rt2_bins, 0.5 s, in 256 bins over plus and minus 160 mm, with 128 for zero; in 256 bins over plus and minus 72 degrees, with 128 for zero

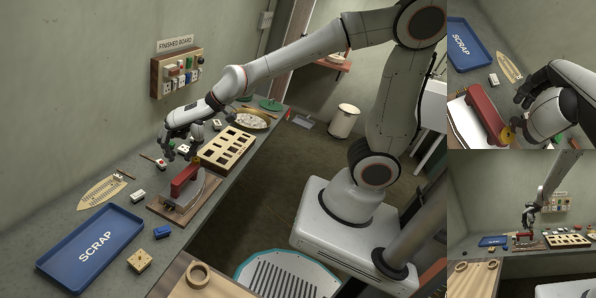R 583 143 138, 0 0 -100, 89 45 0, 27, tips 23 45 175, 34 94 178, 9 94 178, -14 57 94, -30 55 85. Camera 256 733 642, 26 -79 -56, -89 -41 17

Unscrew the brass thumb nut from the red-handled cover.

0 127 130 128 128 128 128 179 126 122 128 128 128 128 128 128 128 128 128 128 128 128 128
